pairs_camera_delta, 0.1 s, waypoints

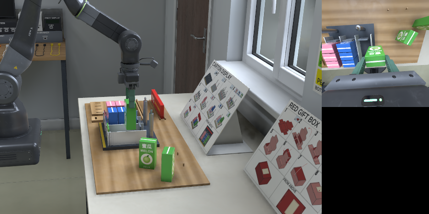R -113 -19 1668, -2 94 35, 23 34 -91, 55. Base. Camera 1575, 2 -94 -35

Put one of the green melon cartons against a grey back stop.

position x=+11 y=-19 z=+53 rotation rx=+0.3 ry=+1.6 rz=+0.5 grip=-10 | base forward=+0 left=+0 turn_left=+0.0
